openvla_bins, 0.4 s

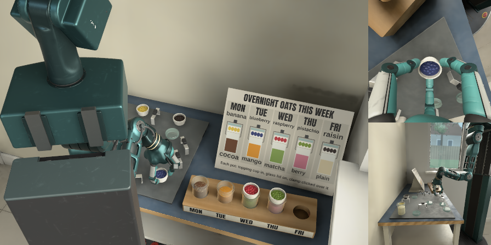R -82 178 1485, 2 72 69, -99 10 -8, 47, tips 0 -31 152, 28 16 152, -28 16 152. Base. Camera 2012, -2 -72 -70

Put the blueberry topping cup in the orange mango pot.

161 100 80 129 128 128 56 128 128 128 128 128 128 128 128 128 128 128 128
